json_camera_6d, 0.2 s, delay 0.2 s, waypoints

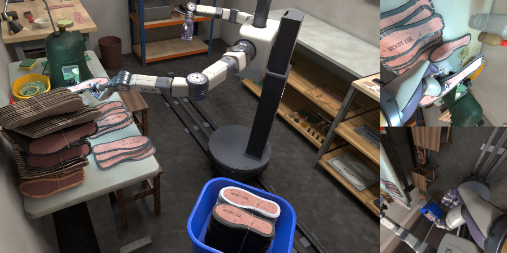R -35 -600 1900, -2 64 -77, -20 75 63, 47, tips 15 15 125, 21 78 125, 4 78 125, -13 78 122, -27 80 109. L -474 -192 1399, -80 -44 41, 21 -84 -50, 0, tips 16 -39 124, 21 -55 125, 4 -52 126, -12 -48 121, -27 -50 109. Base. Camera 1706, 6 -76 -65
{"right": {"position": [-0.035, -0.600, 1.900], "rotation": [-0.980, -0.163, -0.114, -0.198, 0.752, 0.629], "gripper": 0.047, "thumb": [0.015, 0.015, 0.125], "index": [0.021, 0.078, 0.125], "middle": [0.004, 0.078, 0.125], "ring": [-0.013, 0.078, 0.122], "little": [-0.027, 0.080, 0.109]}, "left": {"position": [-0.474, -0.192, 1.399], "rotation": [-0.568, 0.314, -0.760, 0.205, -0.841, -0.501], "gripper": 0.000, "thumb": [0.016, -0.039, 0.124], "index": [0.021, -0.055, 0.125], "middle": [0.004, -0.052, 0.126], "ring": [-0.012, -0.048, 0.121], "little": [-0.027, -0.050, 0.109]}, "base": [0.000, 0.000, 0.000]}

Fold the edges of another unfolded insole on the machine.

{"right": {"position": [-0.035, -0.600, 1.900], "rotation": [-0.980, -0.165, -0.113, -0.199, 0.750, 0.631], "gripper": 0.048, "thumb": [0.016, 0.015, 0.125], "index": [0.021, 0.078, 0.126], "middle": [0.004, 0.078, 0.125], "ring": [-0.013, 0.079, 0.121], "little": [-0.027, 0.081, 0.109]}, "left": {"position": [-0.459, -0.195, 1.404], "rotation": [-0.618, 0.283, -0.733, 0.219, -0.834, -0.507], "gripper": 0.001, "thumb": [0.014, -0.051, 0.120], "index": [0.020, -0.048, 0.123], "middle": [0.005, -0.048, 0.124], "ring": [-0.012, -0.046, 0.121], "little": [-0.027, -0.050, 0.109]}, "base": [0.000, 0.000, 0.000]}
